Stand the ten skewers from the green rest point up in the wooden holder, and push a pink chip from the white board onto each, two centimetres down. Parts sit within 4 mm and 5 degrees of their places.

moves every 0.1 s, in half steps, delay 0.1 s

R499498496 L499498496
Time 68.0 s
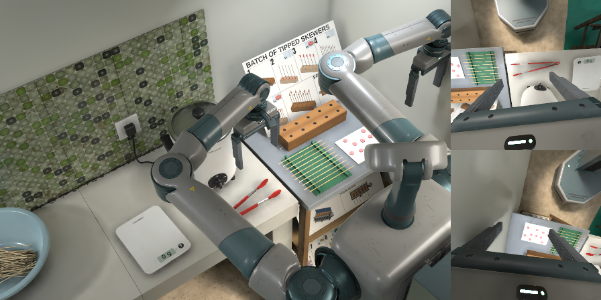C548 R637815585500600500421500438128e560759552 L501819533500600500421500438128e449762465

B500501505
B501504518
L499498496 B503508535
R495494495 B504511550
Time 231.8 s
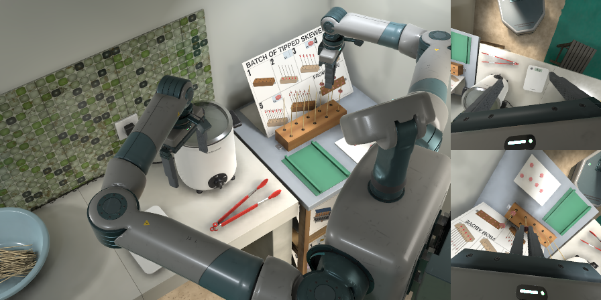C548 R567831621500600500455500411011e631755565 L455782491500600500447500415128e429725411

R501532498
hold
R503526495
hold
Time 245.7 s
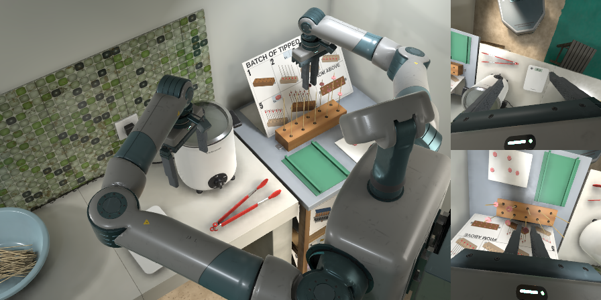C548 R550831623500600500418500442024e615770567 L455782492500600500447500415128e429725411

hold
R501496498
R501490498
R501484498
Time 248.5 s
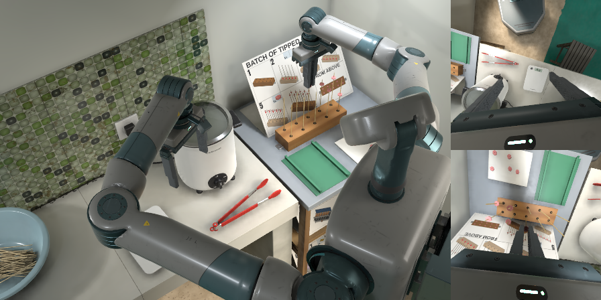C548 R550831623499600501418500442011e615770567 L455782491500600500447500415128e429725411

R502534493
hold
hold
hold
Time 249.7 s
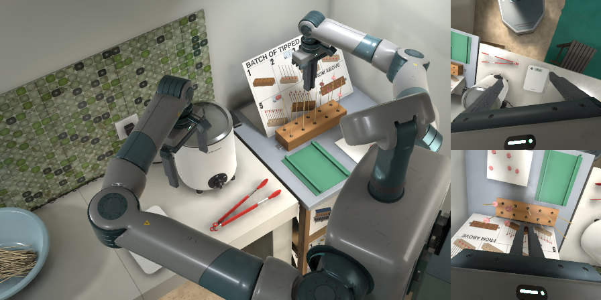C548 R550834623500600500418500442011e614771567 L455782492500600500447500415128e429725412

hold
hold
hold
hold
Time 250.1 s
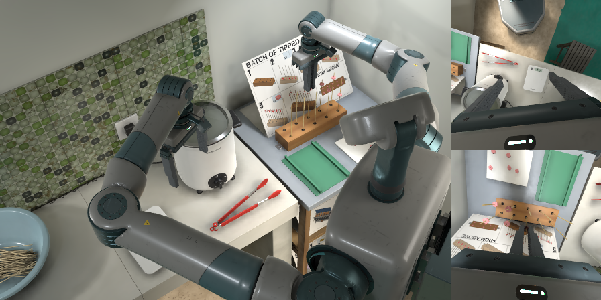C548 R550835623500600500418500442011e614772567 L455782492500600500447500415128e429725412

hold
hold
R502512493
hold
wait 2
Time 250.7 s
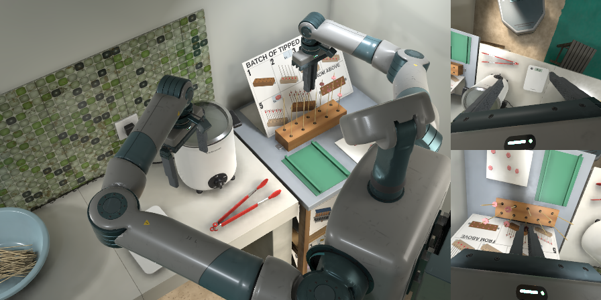C548 R550835623500600500418500442011e615772567 L455782492500600500447500415128e429725411

hold
hold
R501458498
R503414495500502500500
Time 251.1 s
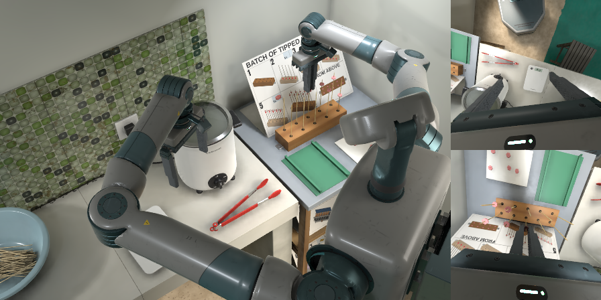C548 R550835623500600500418500442011e615772567 L455782492500600500447500415128e429725411

R512408492500508500500
R528442480501516502500
R551484465501532502500
R570506454499548504500
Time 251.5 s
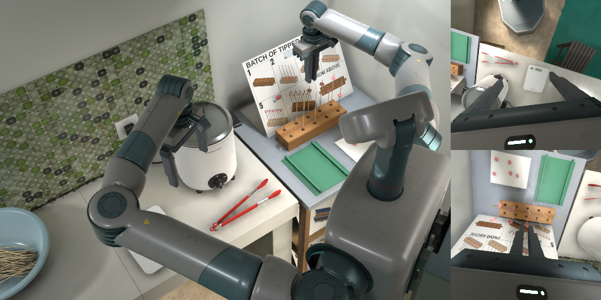C548 R552824622500600500416500446011e617767567 L455782492500600500447500415128e429725411

R585526446499564502500e606402477
R591546438499574502512e599364477
R588570436498582501500
R580592437496584501500
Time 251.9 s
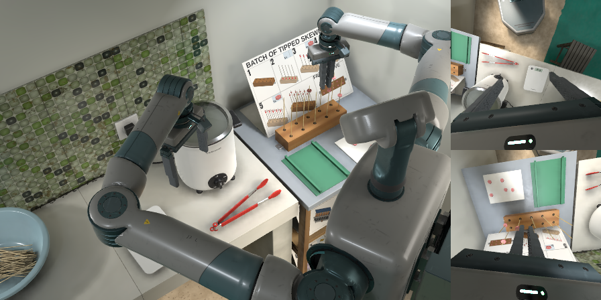C548 R565828614499600501403499477015e635751564 L455782492500600500447500415128e429725411

R570610444496584501500
R563620450498582501500
R560626453498582501500
R558624453498580499500
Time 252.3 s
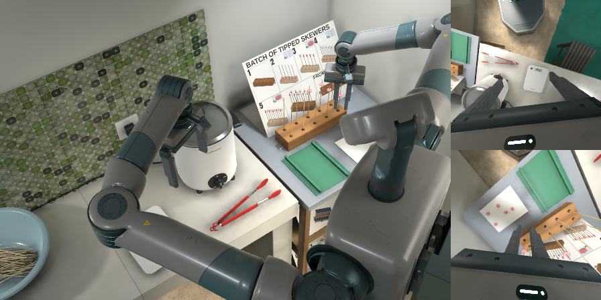C548 R577846605499600501404499527023e641738562 L455782492500600500447500415128e429725411

R554614456498574499500
R549598460499566498500
R537574469500550500500
R525550479500534500500
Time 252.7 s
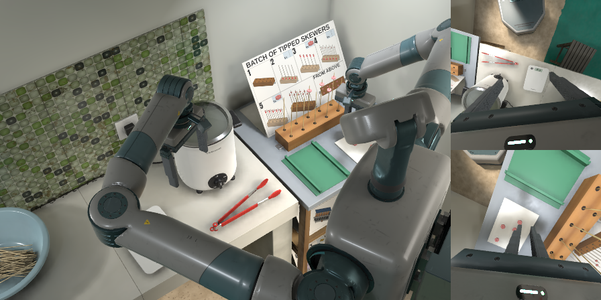C548 R587867597500600500425500567023e641743561 L455782492500600500447500415128e429725411

R515526488500518500500
hold
hold
hold
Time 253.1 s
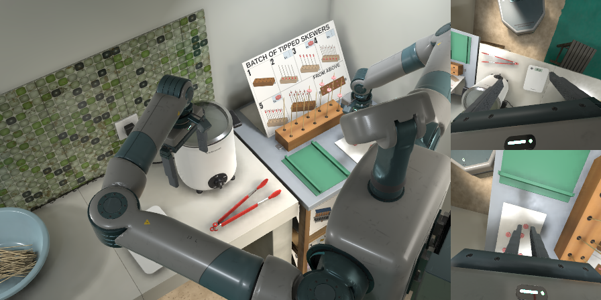C548 R590873595500600499437500577023e641746561 L455782492500600500447500415128e429725411

hold
hold
hold
hold
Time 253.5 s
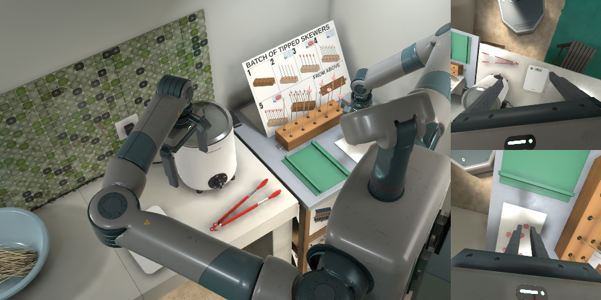C548 R590874595500600499437500577023e641746561 L455782492500600500447500415128e429725411

R499504496502498499500
R499514496502496499500
R499522496500496500500
R501526498500496500500
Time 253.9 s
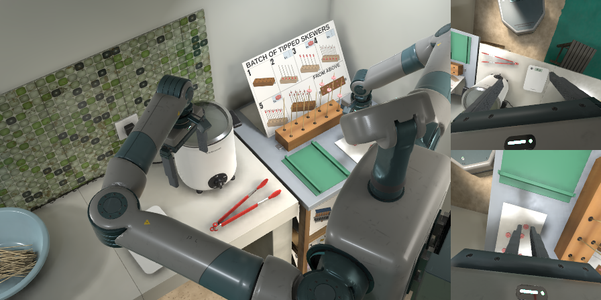C548 R590875595500600500436500577023e641747561 L455782492500600500447500415128e429725411

R501524498
R501518496
R501508498
hold
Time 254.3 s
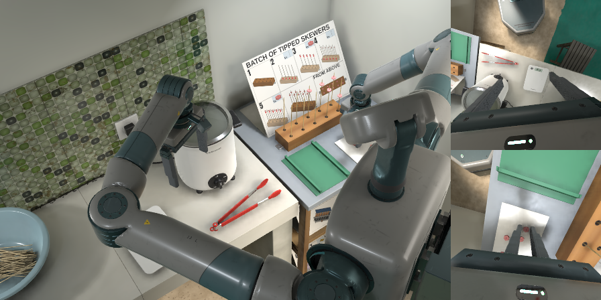C548 R590879595500600500435500576023e641751561 L455782492500600500447500415128e429725411

hold
R499498496500500500496
hold
R499498498500500500496
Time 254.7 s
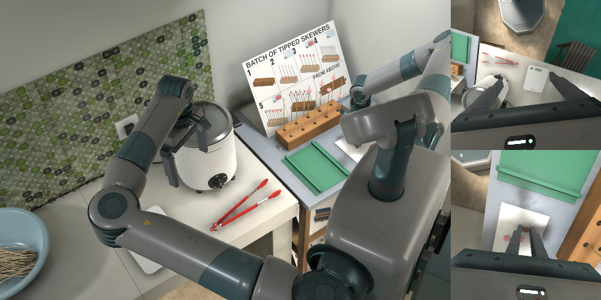C548 R590880595500600500435500576019e641752561 L455782492500600500447500415128e429725411

hold
R501496498500500500496
hold
R501498498500500500496
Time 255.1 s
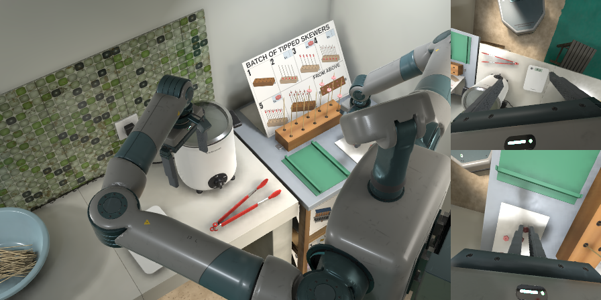C548 R590880595500600500435500576015e640752561 L455782492500600500447500415128e429725411

R501498498500500500505
hold
hold
hold
hold
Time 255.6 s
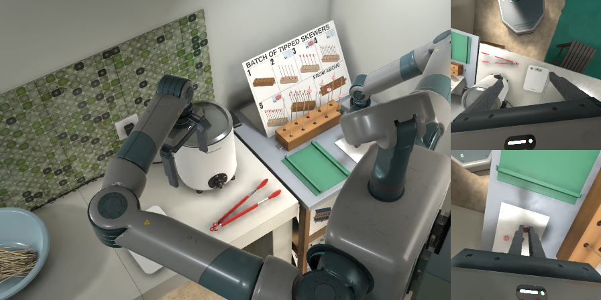C548 R590880595500600499435501576015e640752561 L455782492500600500447500415128e429725411

hold
hold
hold
hold
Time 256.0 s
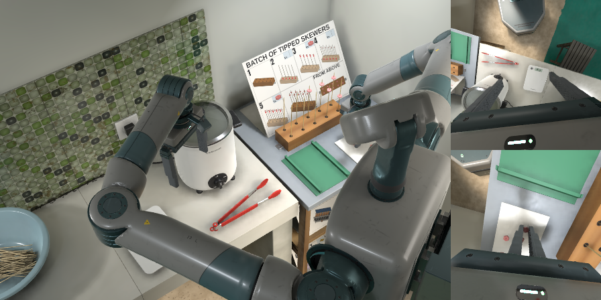C548 R590880595500600499435501576015e640752561 L455782492500600500447500415128e429725411

hold
hold
hold
hold
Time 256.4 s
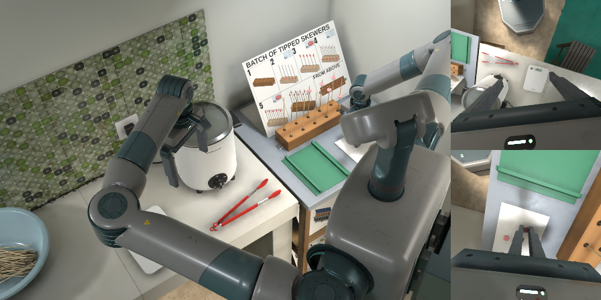C548 R590880595500600499435501576015e640752561 L455782492500600500447500415128e429725411

hold
hold
hold
hold
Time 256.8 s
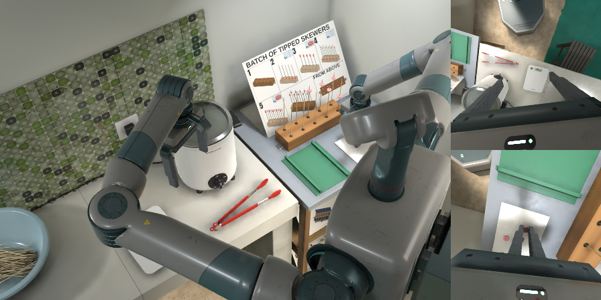C548 R590880595500600499435501576015e640752561 L455782492500600500447500415128e429725411

hold
hold
hold
hold
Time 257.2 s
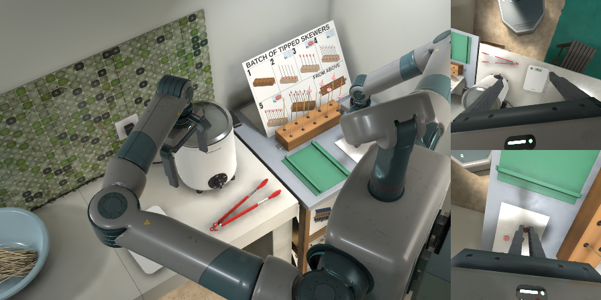C548 R590880595500600499435501576015e640752561 L455782492500600500447500415128e429725411

hold
hold
hold
R499490498
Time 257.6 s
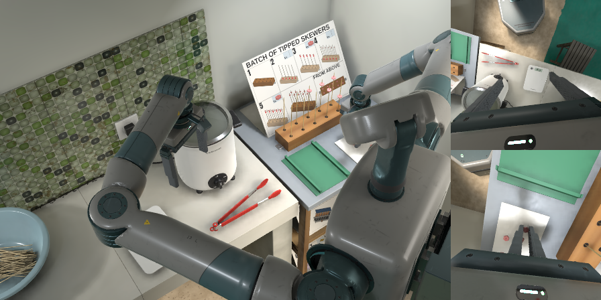C548 R590880595500600499435501576015e640752561 L455782492500600500447500415128e429725411

R498482499502498499500
R492464500502494501500
R486444502501488502500
R477418506501482502500
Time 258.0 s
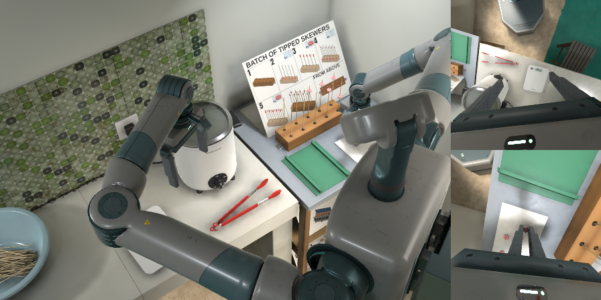C548 R589876595500600500433500574015e641750561 L455782492500600500447500415128e429725411

R467398507500476500500
R458380507499470498500
R455372508499466496500
R450370516499466496500
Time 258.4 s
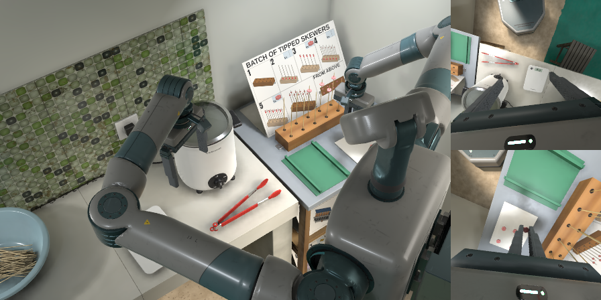C548 R583859596500600501423500563015e641740561 L455782492500600500447500415128e429725411

R446374523497468497500
R438384538498470499500
R431396552498474501500
R424418564501478502500
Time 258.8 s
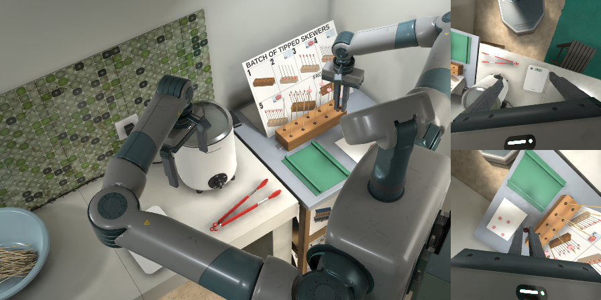C548 R573838602502600500412502547015e641737561 L455782492500600500447500415128e429725411

R423436569502480501500
R432460562502486501500
R443476551502490501500
R461492533502494499500
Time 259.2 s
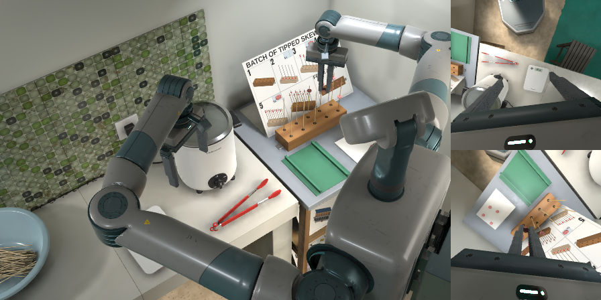C548 R561827613500600499407500537015e632756564 L455782492500600500447500415128e429725411

R478500517502496499500
hold
hold
hold
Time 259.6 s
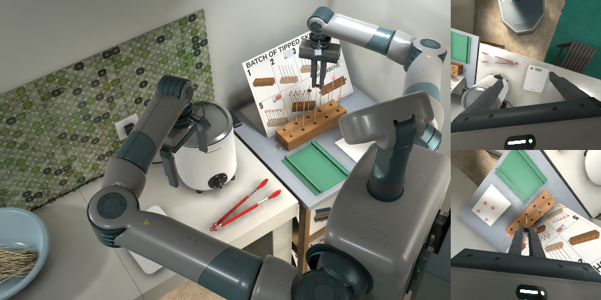C548 R556827617500600500406500535015e625763566 L455782492500600500447500415128e429725411

hold
hold
hold
hold
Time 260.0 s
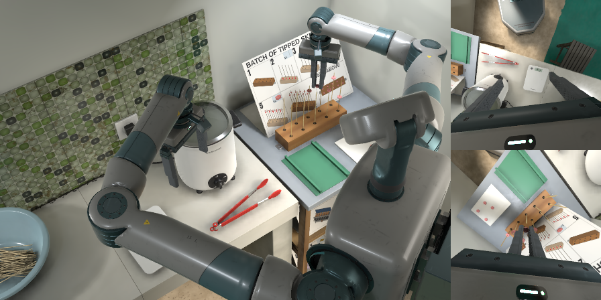C548 R556827617500600500406500535015e625763566 L455782492500600500447500415128e429725411

hold
hold
R498498492
R496500487
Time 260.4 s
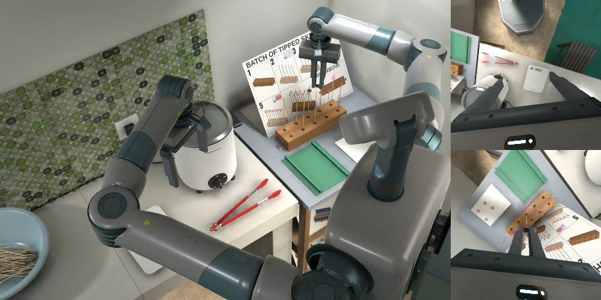C548 R556827617500600500406500535015e625763566 L455782492500600500447500415128e429725411

R494502479
R493504475
R495506481
R498506486
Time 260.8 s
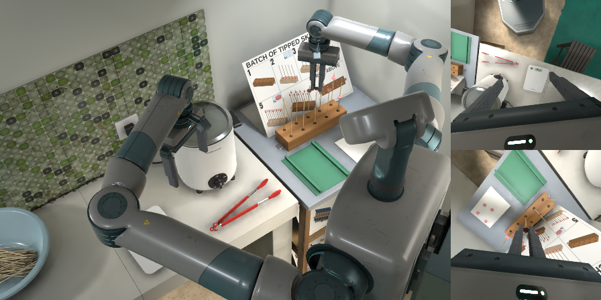C548 R555828614500600500406500535015e626763566 L455782492500600500447500415128e429725411

R500506494
R501506496
hold
R501502496
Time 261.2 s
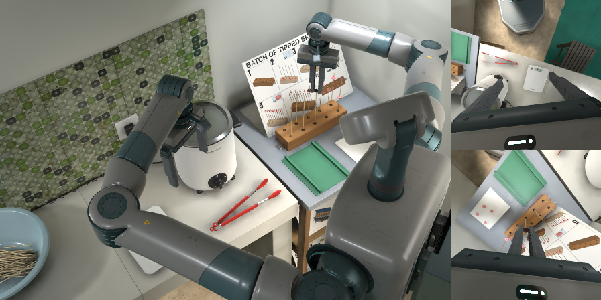C548 R555830613500600500406500535015e626763566 L455782492500600500447500415128e429725411

hold
hold
R501498498
hold
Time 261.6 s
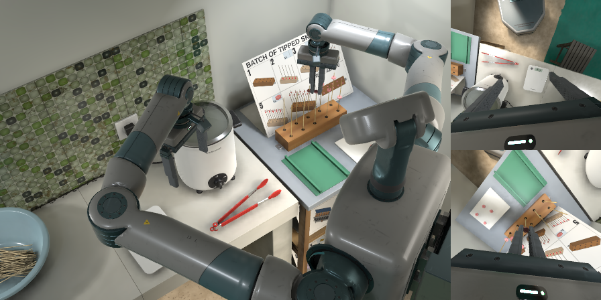C548 R555830613500600500406500535015e626763565 L455782492500600500447500415128e429725411

hold
hold
hold
R501500498
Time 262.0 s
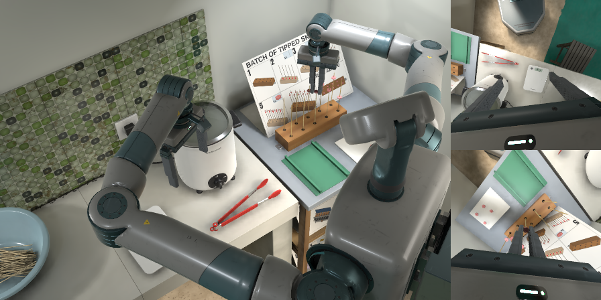C548 R555830613500600500406500535015e626763565 L455782492500600500447500415128e429725411

hold
hold
hold
hold
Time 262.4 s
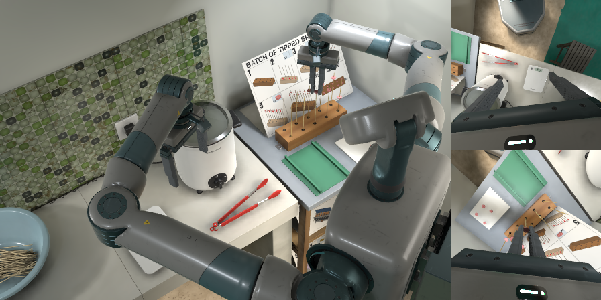C548 R555831613500600500406500535015e626764565 L455782492500600500447500415128e429725411

hold
R503498497
R508502498
R508502500
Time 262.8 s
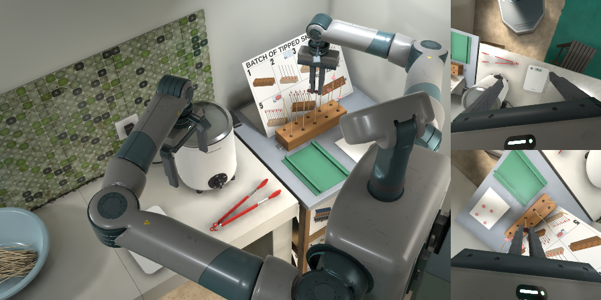C548 R555831613500600500406500535015e626764565 L455782492500600500447500415128e429725411

R506502498
R500500500
R496500501
R494498502
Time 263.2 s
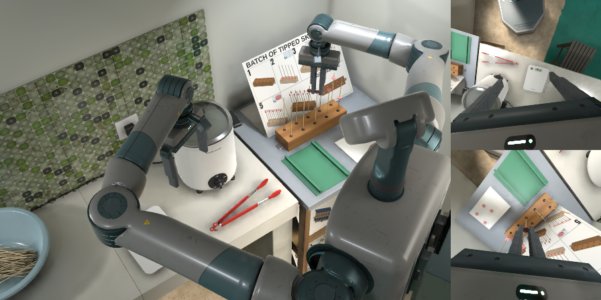C548 R556831614500600500406500535015e627763565 L455782492500600500447500415128e429725411

R498498499500500500510
R499498498500500500509
hold
hold
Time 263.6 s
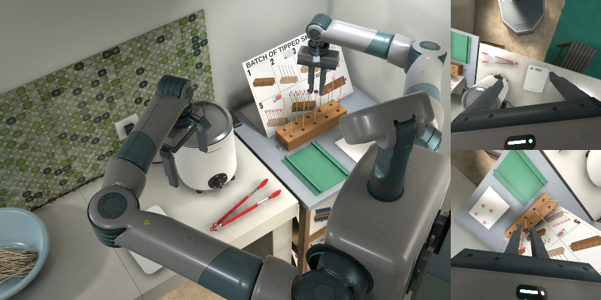C548 R555832614500600500406500535024e625764565 L455782492500600500447500415128e429725411

hold
R501490498
R501484498
R501480498
